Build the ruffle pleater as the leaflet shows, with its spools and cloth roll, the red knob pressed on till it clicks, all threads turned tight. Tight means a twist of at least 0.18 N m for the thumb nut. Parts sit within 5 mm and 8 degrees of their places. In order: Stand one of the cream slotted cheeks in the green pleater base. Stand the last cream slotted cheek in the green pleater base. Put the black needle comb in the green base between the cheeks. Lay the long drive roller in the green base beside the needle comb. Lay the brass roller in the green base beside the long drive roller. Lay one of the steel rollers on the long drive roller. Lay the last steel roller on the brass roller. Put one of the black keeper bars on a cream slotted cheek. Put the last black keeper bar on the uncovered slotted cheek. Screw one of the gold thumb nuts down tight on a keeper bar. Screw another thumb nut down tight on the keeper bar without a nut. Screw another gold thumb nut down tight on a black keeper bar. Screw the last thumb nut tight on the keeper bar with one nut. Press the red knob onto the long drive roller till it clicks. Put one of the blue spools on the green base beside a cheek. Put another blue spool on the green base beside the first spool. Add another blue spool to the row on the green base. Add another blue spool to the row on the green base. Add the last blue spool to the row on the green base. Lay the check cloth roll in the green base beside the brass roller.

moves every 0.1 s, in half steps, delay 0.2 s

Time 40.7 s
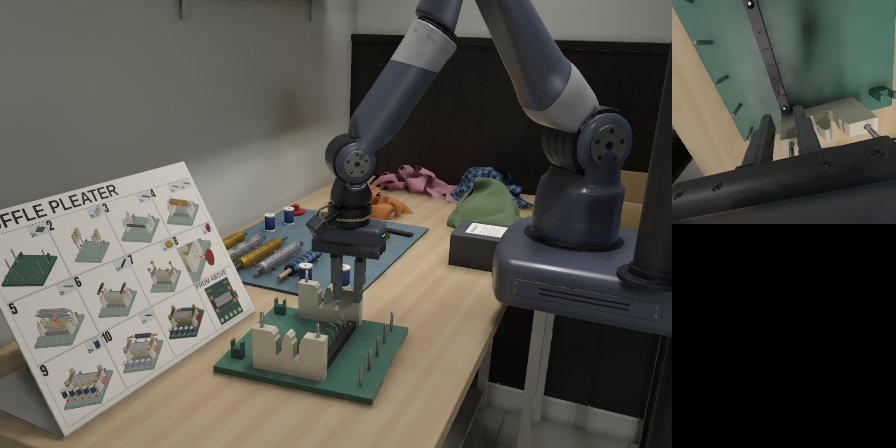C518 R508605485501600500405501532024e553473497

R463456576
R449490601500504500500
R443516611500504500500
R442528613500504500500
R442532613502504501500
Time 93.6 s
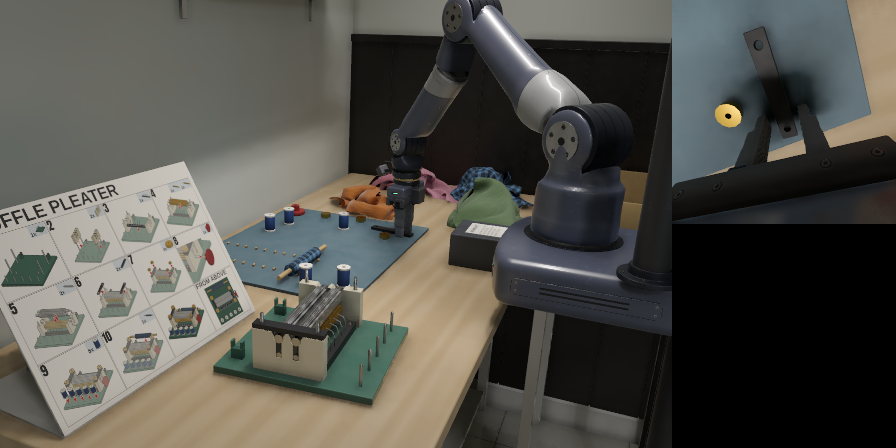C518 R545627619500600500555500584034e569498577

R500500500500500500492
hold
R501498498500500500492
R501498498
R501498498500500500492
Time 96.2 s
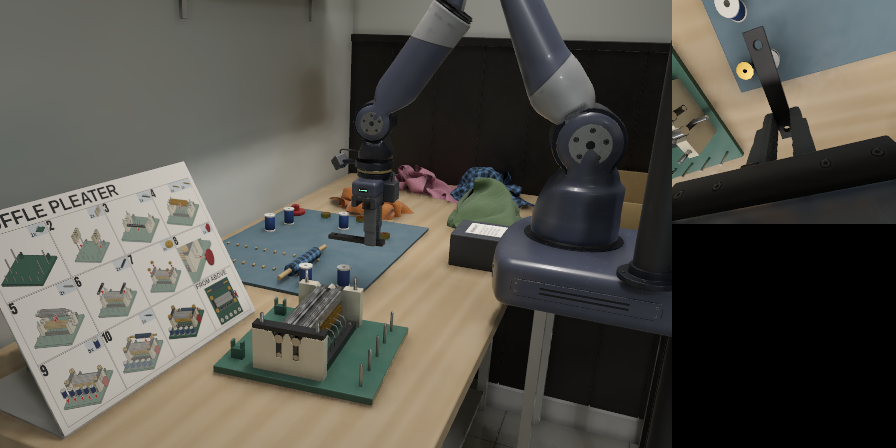C518 R518601526501600501539499592017e559468518

R463480383498492499500
R467486396498494499500
R474496417497496501500
R483514449
R494526481
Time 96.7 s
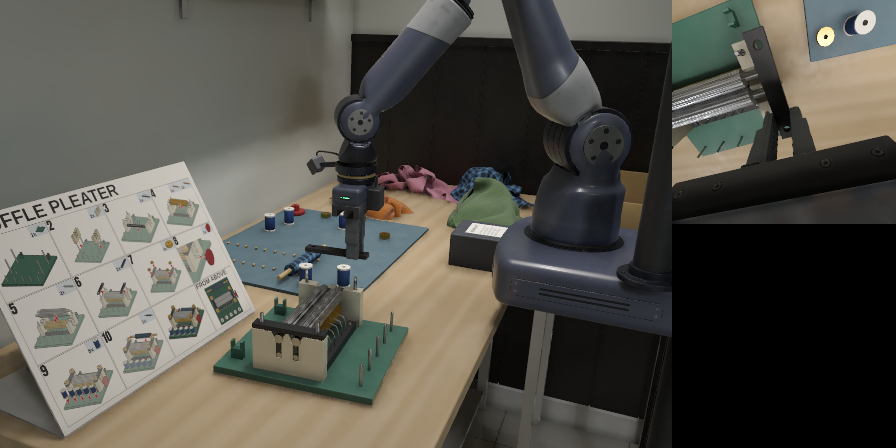C518 R509597496501600501533499594017e558469503

R497518497
R500506500
hold
hold
hold
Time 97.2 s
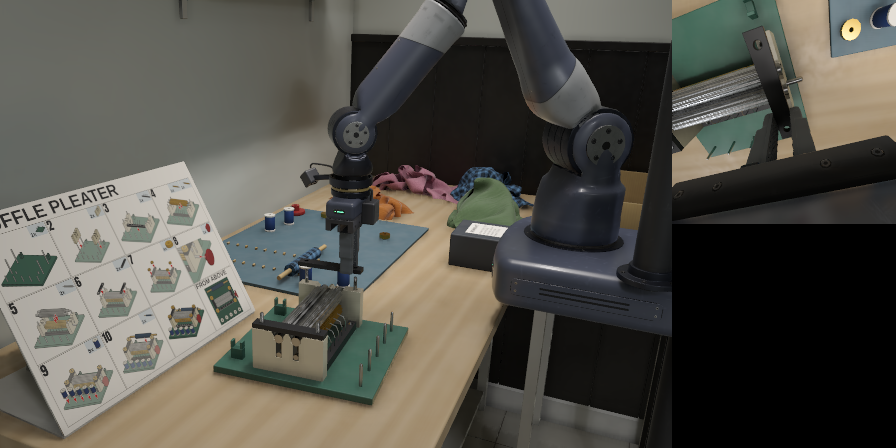C518 R509601493501600500533500594017e555471501

hold
R503498503
R502498505
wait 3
R502504501
R502508501499498497500
R502510501
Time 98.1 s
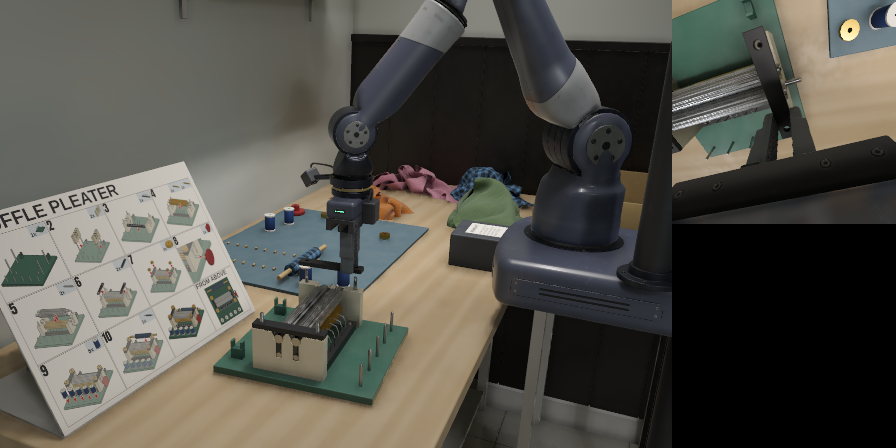C518 R509601494501600500533500594017e555471501

R502508501
R502508501
R502510501
R501520503
R504528501
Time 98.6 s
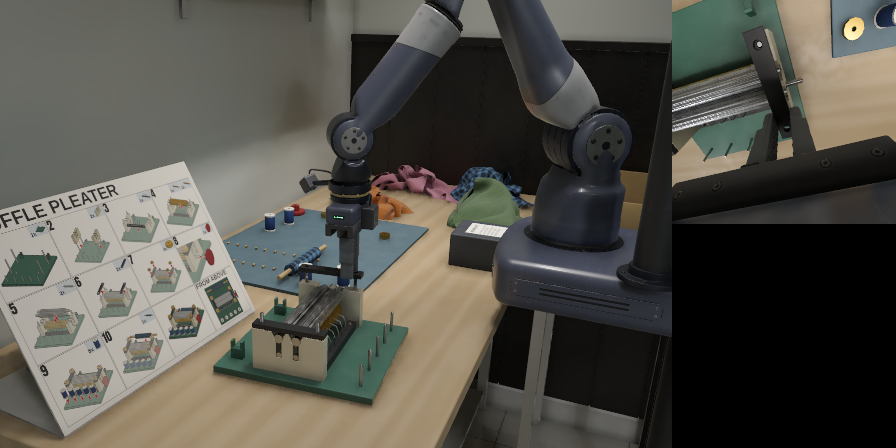C518 R509604494502600499532500595017e552473501

R502522501
R502512501
hold
hold
hold
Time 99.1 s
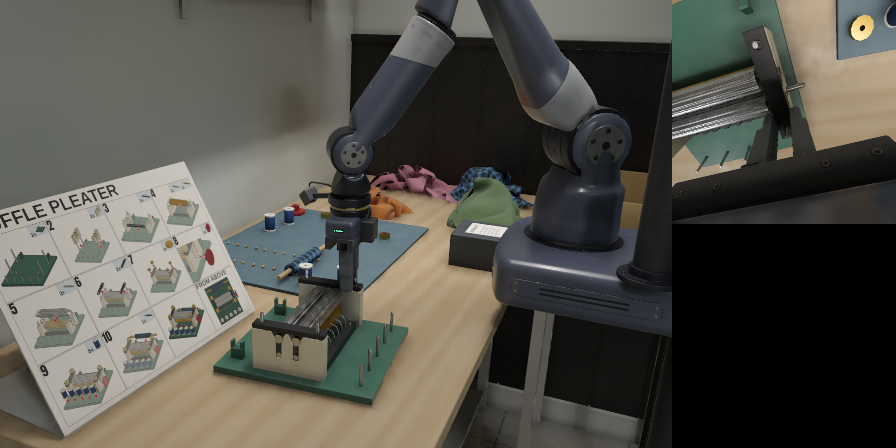C518 R509609494501600500532500595017e549476501

R504500501499502497511
hold
R504500501500500500500
hold
hold
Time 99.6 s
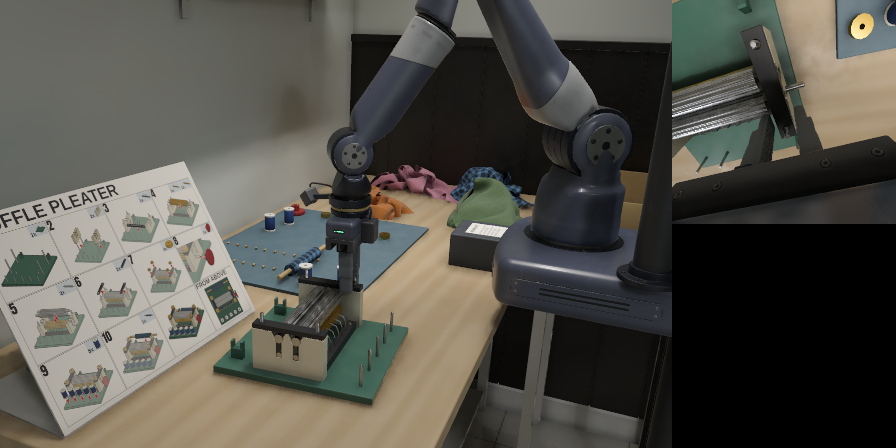C518 R509609494502600500532500595028e549476501

hold
R501482503
R500464504
R499454519500492500500
R497454535500482500515
R497476542500460500500
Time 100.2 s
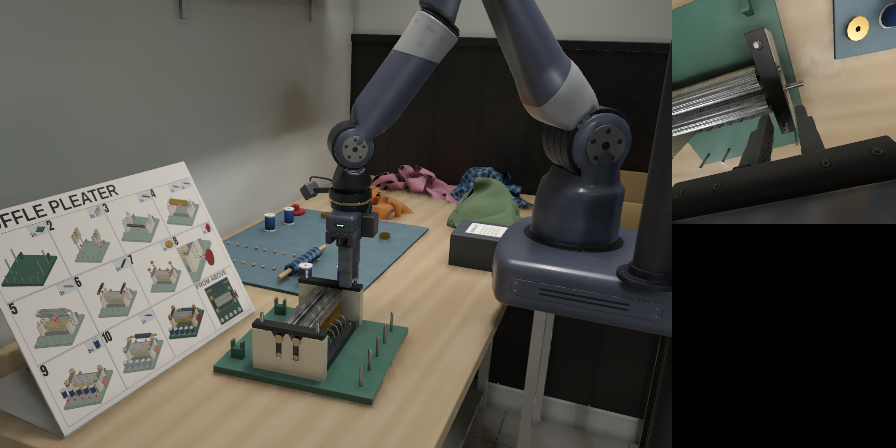C518 R509604494501600500531500595028e553472502

R496500545500440500500
R494520551500430500500
R493530557500430500500
R493536557500430500500
R493538557499428502500
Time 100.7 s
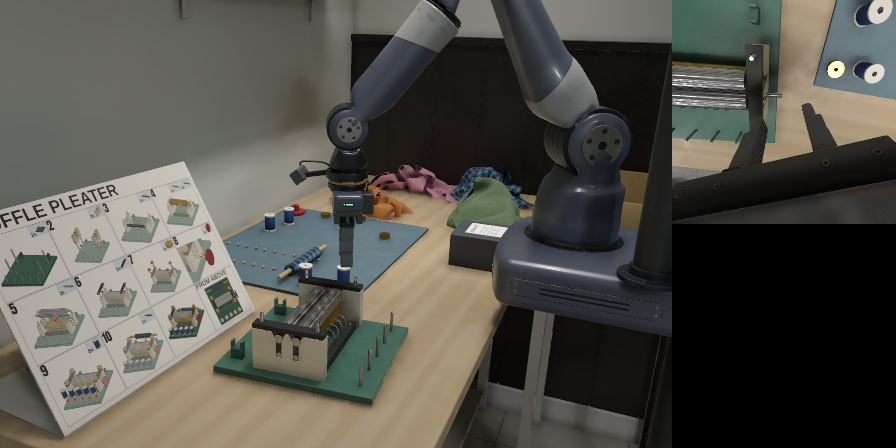C518 R507602507502600500484500599043e552473509

R493536553499428502500
R495532547501432503500
R496534545502448501500
R495538541500466500500
R496538528500482500500
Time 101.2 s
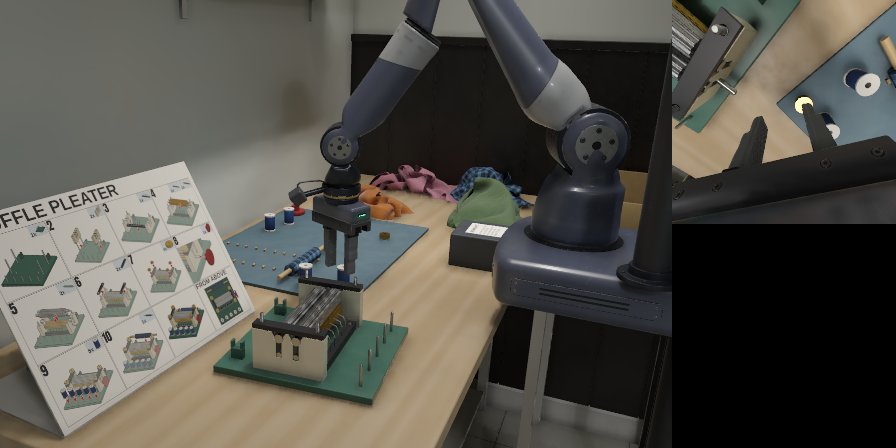C518 R505612521501600500427500569043e544480518

R501534515
R502520505
hold
hold
hold
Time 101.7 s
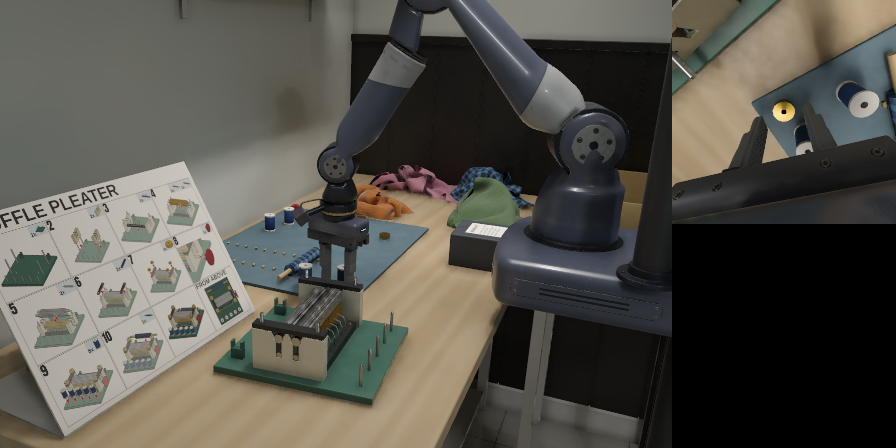C518 R504621527501600500420501560043e540485521

hold
R502510501
R502522501
R502524501
R502520501
R502512501
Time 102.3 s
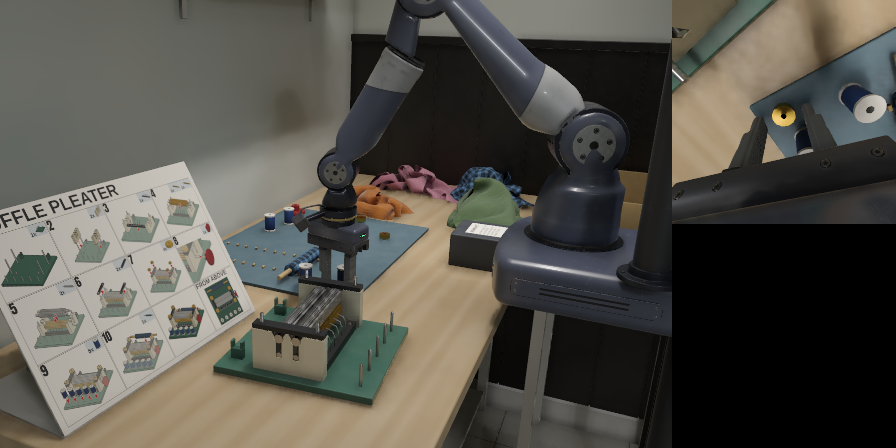C518 R504625526501600500420501560043e537488521

hold
hold
R503498499499500502460
R502498501499500502460
R502498501500500500460
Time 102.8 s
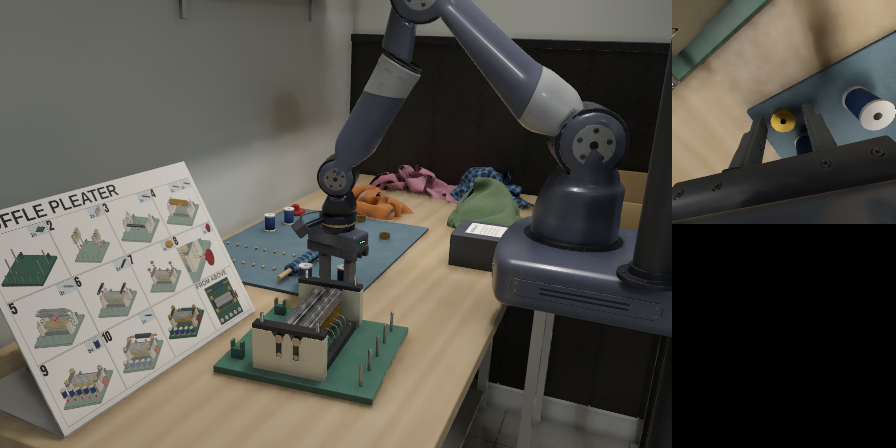C518 R504626526501600500420500560043e536489521

R502498501500500500466
hold
hold
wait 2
R502480501
R501458498
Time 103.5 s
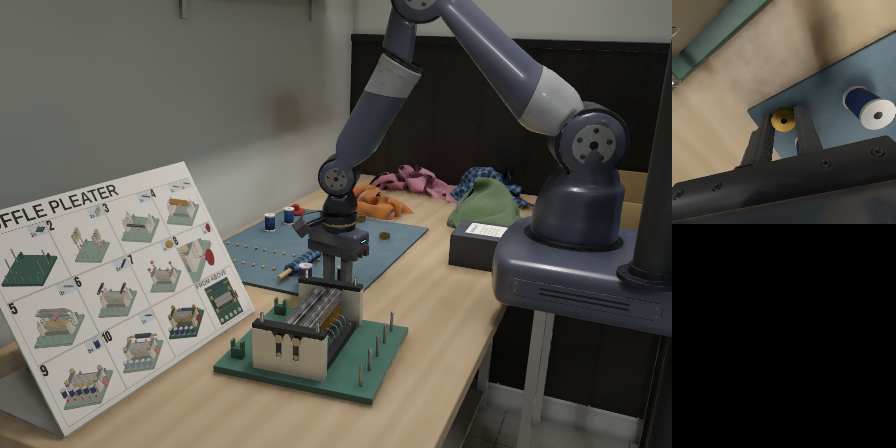C518 R504626526500600500420500560026e537489521

R501434487
R499420474500496500500
R500430461500472500500
R499450451500446500500
R497466441500432500500
